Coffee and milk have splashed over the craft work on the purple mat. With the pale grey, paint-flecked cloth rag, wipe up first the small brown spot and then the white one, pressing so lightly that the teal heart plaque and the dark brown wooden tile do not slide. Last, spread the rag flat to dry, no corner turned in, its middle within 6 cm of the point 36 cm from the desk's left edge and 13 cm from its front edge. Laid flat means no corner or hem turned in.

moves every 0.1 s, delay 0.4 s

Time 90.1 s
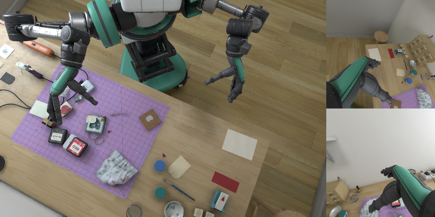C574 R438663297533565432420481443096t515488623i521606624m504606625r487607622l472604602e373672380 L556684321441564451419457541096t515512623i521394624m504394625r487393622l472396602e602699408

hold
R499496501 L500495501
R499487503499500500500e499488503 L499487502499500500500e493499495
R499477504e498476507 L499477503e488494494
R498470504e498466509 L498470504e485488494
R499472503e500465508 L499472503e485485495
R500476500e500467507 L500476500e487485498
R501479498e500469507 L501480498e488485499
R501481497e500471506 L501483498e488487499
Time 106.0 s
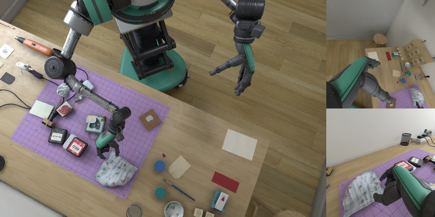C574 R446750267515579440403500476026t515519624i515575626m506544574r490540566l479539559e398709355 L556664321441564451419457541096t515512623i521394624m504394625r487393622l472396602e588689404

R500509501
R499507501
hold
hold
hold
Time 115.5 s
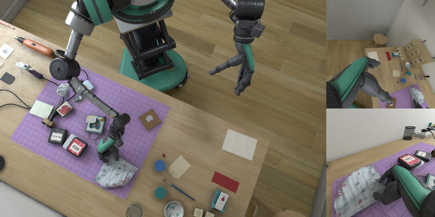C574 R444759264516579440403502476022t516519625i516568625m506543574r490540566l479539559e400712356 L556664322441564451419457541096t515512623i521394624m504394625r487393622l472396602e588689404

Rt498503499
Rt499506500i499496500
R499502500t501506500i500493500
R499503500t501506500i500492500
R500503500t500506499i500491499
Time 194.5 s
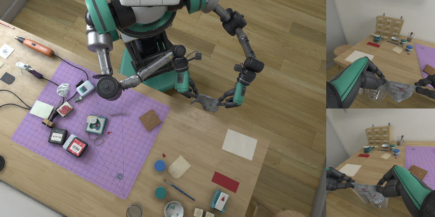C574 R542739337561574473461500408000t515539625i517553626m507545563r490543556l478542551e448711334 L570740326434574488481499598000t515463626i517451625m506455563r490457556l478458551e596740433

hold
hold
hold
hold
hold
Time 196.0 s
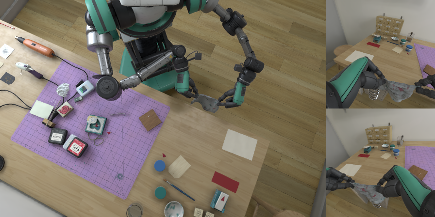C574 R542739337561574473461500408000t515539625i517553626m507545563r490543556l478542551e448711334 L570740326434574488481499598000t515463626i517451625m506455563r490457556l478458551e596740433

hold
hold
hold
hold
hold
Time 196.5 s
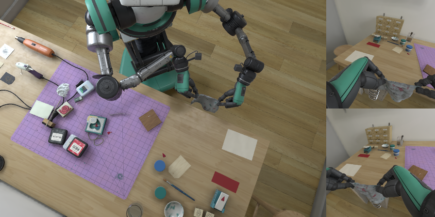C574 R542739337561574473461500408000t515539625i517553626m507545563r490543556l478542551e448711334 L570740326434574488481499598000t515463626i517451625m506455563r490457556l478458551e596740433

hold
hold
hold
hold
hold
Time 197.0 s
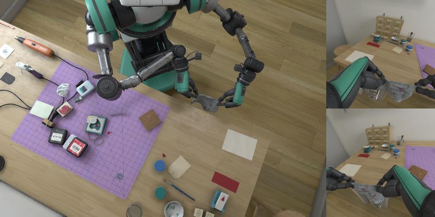C574 R542739337561574473461500408000t515539625i517553626m507545563r490543556l478542551e448711334 L570740326434574488481499598000t515463626i517451625m506455563r490457556l478458551e596740433

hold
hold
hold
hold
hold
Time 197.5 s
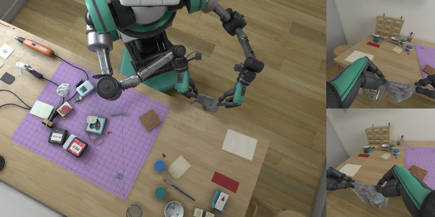C574 R542739337561574473461500408000t515539625i517553626m507545563r490543556l478542551e448711334 L570740326434574488481499598000t515463626i517451625m506455563r490457556l478458551e596740433

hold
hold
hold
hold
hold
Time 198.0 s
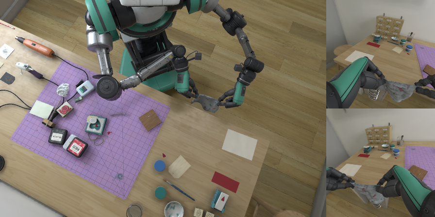C574 R542739337561574473461500408000t515539625i517553626m507545563r490543556l478542551e448711334 L570740326434574488481499598000t515463626i517451625m506455563r490457556l478458551e596740433

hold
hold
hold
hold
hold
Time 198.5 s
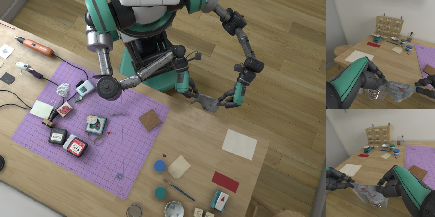C574 R542739337561574473461500408000t515539625i517553626m507545563r490543556l478542551e448711334 L570740326434574488481499598000t515463626i517451625m506455563r490457556l478458551e596740433

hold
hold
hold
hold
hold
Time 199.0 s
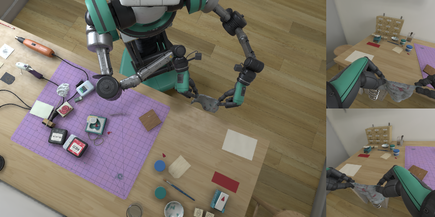C574 R542739337561574473461500408000t515539625i517553626m507545563r490543556l478542551e448711334 L570740326434574488481499598000t515463626i517451625m506455563r490457556l478458551e596740433

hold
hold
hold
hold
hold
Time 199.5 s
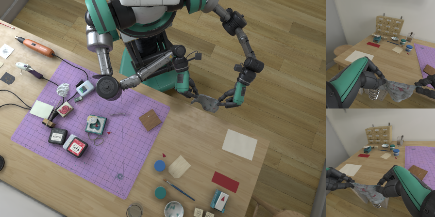C574 R542739337561574473461500408000t515539625i517553626m507545563r490543556l478542551e448711334 L570740326434574488481499598000t515463626i517451625m506455563r490457556l478458551e596740433

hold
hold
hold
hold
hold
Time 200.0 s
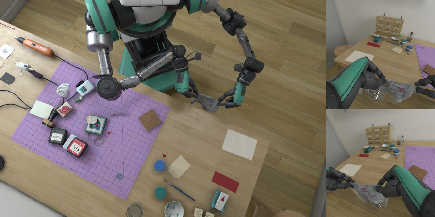C574 R542739337561574473461500408000t515539625i517553626m507545563r490543556l478542551e448711334 L570740326434574488481499598000t515463626i517451625m506455563r490457556l478458551e596740433

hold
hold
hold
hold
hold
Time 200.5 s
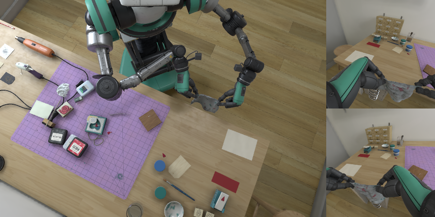C574 R542739337561574473461500408000t515539625i517553626m507545563r490543556l478542551e448711334 L570740326434574488481499598000t515463626i517451625m506455563r490457556l478458551e596740433

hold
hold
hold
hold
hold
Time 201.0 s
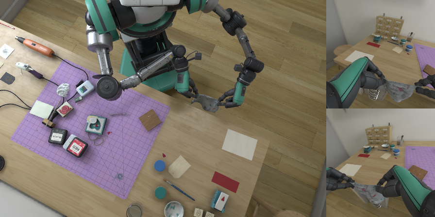C574 R542739337561574473461500408000t515539625i517553626m507545563r490543556l478542551e448711334 L570740326434574488481499598000t515463626i517451625m506455563r490457556l478458551e596740433

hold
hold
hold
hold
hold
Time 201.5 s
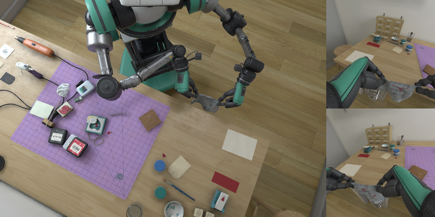C574 R542739337561574473461500408000t515539625i517553626m507545563r490543556l478542551e448711334 L570740326434574488481499598000t515463626i517451625m506455563r490457556l478458551e596740433

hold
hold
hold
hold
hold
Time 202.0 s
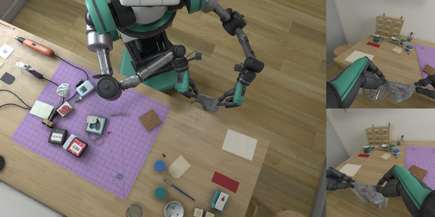C574 R542739337561574473461500408000t515539625i517553626m507545563r490543556l478542551e448711334 L570740326434574488481499598000t515463626i517451625m506455563r490457556l478458551e596740433

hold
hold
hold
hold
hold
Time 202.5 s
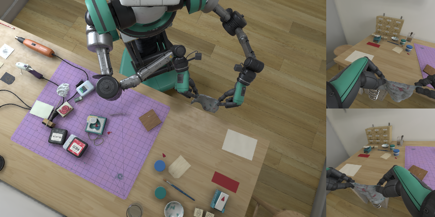C574 R542739337561574473461500408000t515539625i517553626m507545563r490543556l478542551e448711334 L570740326434574488481499598000t515463626i517451625m506455563r490457556l478458551e596740433

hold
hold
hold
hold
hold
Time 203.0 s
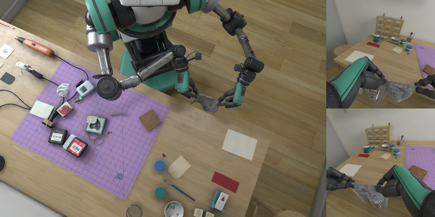C574 R542739337561574473461500408000t515539625i517553626m507545563r490543556l478542551e448711334 L570740326434574488481499598000t515463626i517451625m506455563r490457556l478458551e596740433

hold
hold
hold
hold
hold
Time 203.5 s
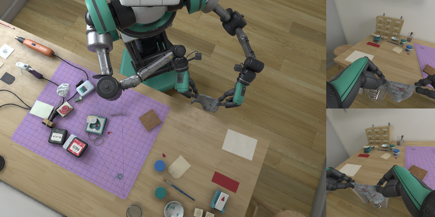C574 R542739337561574473461500408000t515539625i517553626m507545563r490543556l478542551e448711334 L570740326434574488481499598000t515463626i517451625m506455563r490457556l478458551e596740433

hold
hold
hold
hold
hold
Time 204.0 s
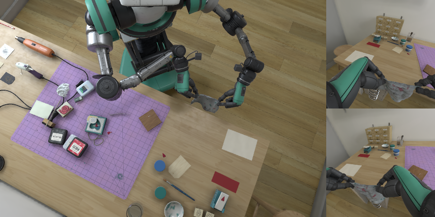C574 R542739337561574473461500408000t515539625i517553626m507545563r490543556l478542551e448711334 L570740326434574488481499598000t515463626i517451625m506455563r490457556l478458551e596740433

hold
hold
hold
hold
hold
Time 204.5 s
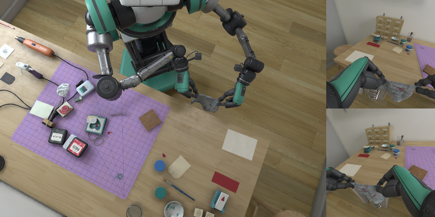C574 R542739337561574473461500408000t515539625i517553626m507545563r490543556l478542551e448711334 L570740326434574488481499598000t515463626i517451625m506455563r490457556l478458551e596740433

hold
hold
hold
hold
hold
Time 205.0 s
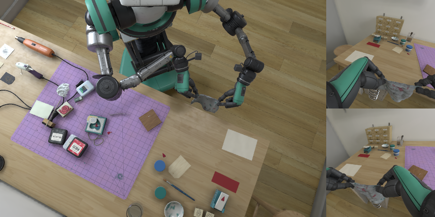C574 R542739337561574473461500408000t515539625i517553626m507545563r490543556l478542551e448711334 L570740326434574488481499598000t515463626i517451625m506455563r490457556l478458551e596740433

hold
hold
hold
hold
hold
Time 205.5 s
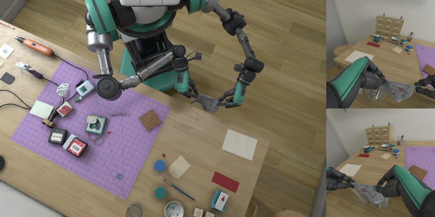C574 R542739337561574473461500408000t515539625i517553626m507545563r490543556l478542551e448711334 L570740326434574488481499598000t515463626i517451625m506455563r490457556l478458551e596740433

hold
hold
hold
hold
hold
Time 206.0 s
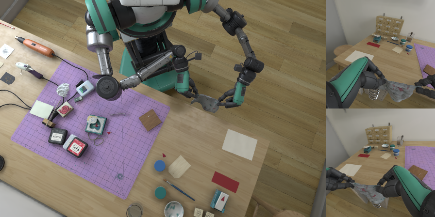C574 R542739337561574473461500408000t515539625i517553626m507545563r490543556l478542551e448711334 L570740326434574488481499598000t515463626i517451625m506455563r490457556l478458551e596740433

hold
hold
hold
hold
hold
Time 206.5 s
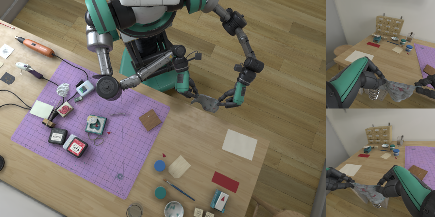C574 R542739337561574473461500408000t515539625i517553626m507545563r490543556l478542551e448711334 L570740326434574488481499598000t515463626i517451625m506455563r490457556l478458551e596740433

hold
R499488501e501492498 L500487500
R499475501 L500474500
R499461502 L500459501
R497456501501499500500e501481498 L498452500
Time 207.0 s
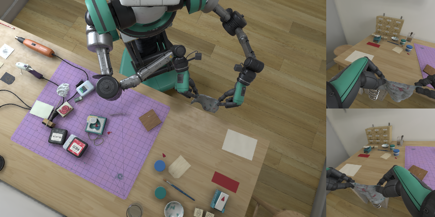C574 R542739337561574473461500408000t515539625i517553626m507545563r490543556l478542551e448711334 L570740326434574488481499598000t515463626i517451625m506455563r490457556l478458551e596740433

R489460496501497499500 L490455496499501499500
R478471488500494498500 L479465492500502499500
R465485479499491498500 L467478486500503498500
R456494473499489498500e425502502 L459486482500503498500
R451498471500489497500e415503512 L454491482500504498500
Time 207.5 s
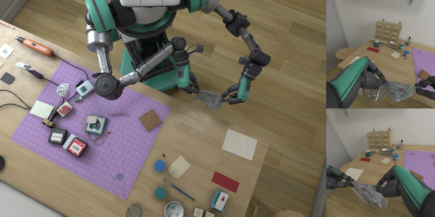C574 R540722337562574475462500407000t515539625i517553626m507545563r490543556l478542551e447703332 L568721326434574487481500598000t515463626i517451625m506455563r490457556l478458551e599734426

R450499471500488497500e413502523 L453491482500504498500
R450499471499488497500e416500534 L452492483500504498500
R451501471499488498500e423496542 L452493482500504499500
R451499471500488498500 L452492482500503499500
R451500471500488498500 L452492483500503498500
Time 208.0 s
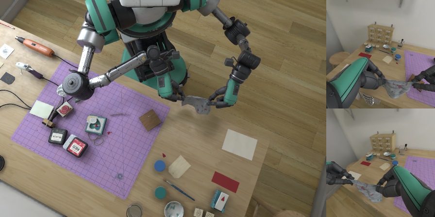C574 R519717324569571487480501402000t515539625i517553626m507545563r490543556l478542551e411704336 L548714317436577492487500599000t515463626i517451625m506455563r490457556l478458551e593730411

R450499471500489497500 L451493484500503498500
R450500474499489497500 L450493485500504498500
R450500480499490497500 L449494490
R450502488500492498500 L448495497499502499500e480490481
R449503493501494498500 L447496502499502498500e486484484
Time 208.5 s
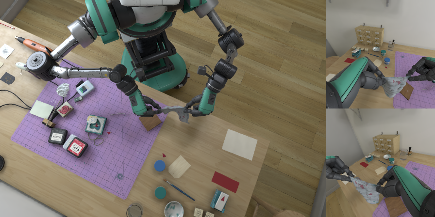C574 R494718310573568502501501400000t515539625i517553626m507545563r490543556l478542551e378700359 L524710308439579497493499600000t515463626i517451625m506455563r490457556l478458551e582725395

R449504496501494498500 L447497505e485483485
R449504497500494497500e489493535 L446497505500501499500
R449505498500494497500e492499530 L445498506500501499500
R449505498500494497500e494503525 L445498505500501498500
R449504498501493498500e496505520 L445497505500501498500e471483485
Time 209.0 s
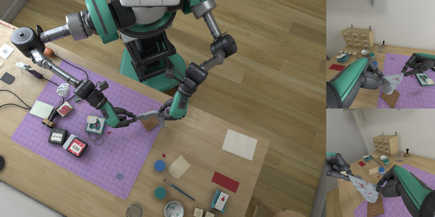C574 R469719304575565511514501401000t515539625i517553626m507545563r490543556l478542551e367692381 L497709307441581499498499600000t515463626i517451625m506455563r490457556l478458551e572718385

R450504498501493498500 L444497506500502498500e475472486
R450505498500493498500 L444499506e477463488
R450504497500494498500 L444498505499502499500e476458491
R450505498500494498500 L444499506499502499500e470457493
R453505498501494498500 L447500505500501498500e466459496
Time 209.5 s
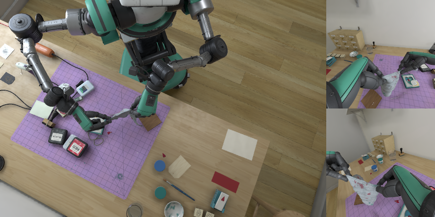C574 R442721302577561520524501403000t515539625i517553626m507545563r490543556l478542551e364693394 L468708309444583501500499600000t515463626i517451625m506455563r490457556l478458551e557710377

R458504498500495498500 L453499504e466461500
R469503498500497499500 L466500502500501499500e473470502
R481501499500498500500 L479498501e483479503
R492501500 L492499501e492491501
Le498497500
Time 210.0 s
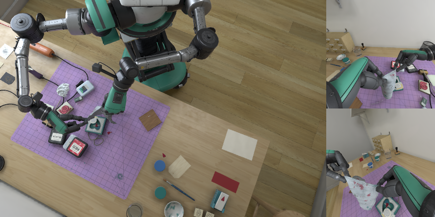C574 R418724301577558527533500406000t515539625i517553626m507545563r490543556l478542551e363696394 L441708312447585502502499600000t515463626i517450625m506455563r490457556l478458551e541689374

hold
hold
L500499500
L500499500
hold
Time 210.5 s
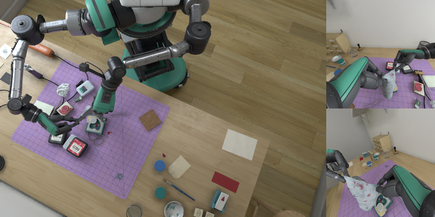C574 R413724301577558529535500406000t515539625i517553626m507545563r490543556l478542551e364696393 L435708312447585502503500600000t515463626i517450625m506455563r490457556l478458551e536684375

hold
hold
hold
hold
hold
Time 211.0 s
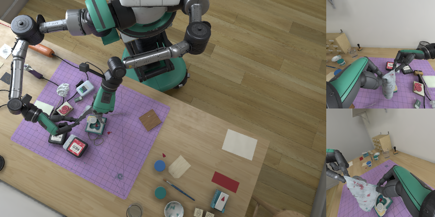C574 R413724301576558529535500406000t515539625i517553626m507545563r490543556l478542551e364696394 L435708312447585502503500600000t515463626i517450625m506455563r490457556l478458551e536684375

hold
hold
hold
R500499500
hold
